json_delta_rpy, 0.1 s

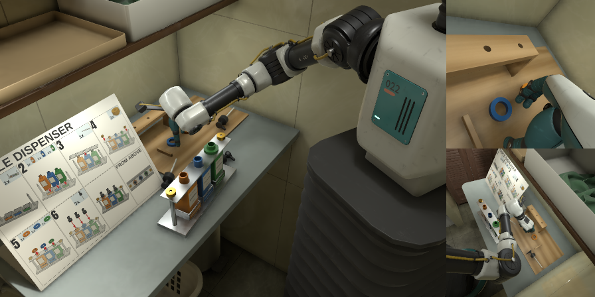R 246 -604 47, 0 0 -100, -47 -88 0, 54, tips 15 13 125, 24 81 126, 6 81 125, -10 41 66, -22 39 59. Base. Camera 591 341 808, -37 -68 -63, -88 47 0

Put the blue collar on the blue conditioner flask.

{"arm": {"position": {"x": 2.3, "y": -5.9, "z": -0.8}, "rotation": {"roll": -0.1, "pitch": -0.2, "yaw": -0.3}}}
